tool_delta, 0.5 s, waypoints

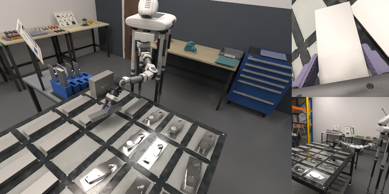R -231 733 839, -40 71 -59, -56 32 77, 75. Base. Camera 820, 4 58 81, 100 -6 0

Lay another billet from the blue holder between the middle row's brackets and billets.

R461445526501501458490
